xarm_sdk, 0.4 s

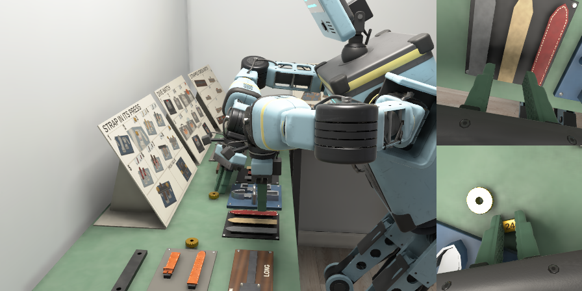R 492 60 15, 29 17 -94, 52 -85 0, 15. L 369 258 66, -1 0 -100, -4 -100 0, 35. Base. Camera 379 1185 500, 10 -95 -30, -100 -10 -2
right.set_servo_cartesian([492.2, 59.7, 14.7, 180.0, -19.7, 31.3])
right.set_gripper_position(115)
left.set_servo_cartesian([369.1, 258.4, 65.8, -179.8, 0.4, -2.2])
left.set_gripper_position(270)
base.move(0.0, 0.0, 0.0)

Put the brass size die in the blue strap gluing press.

right.set_servo_cartesian([484.5, 59.8, 41.6, 179.9, -18.6, 28.8])
right.set_gripper_position(0)
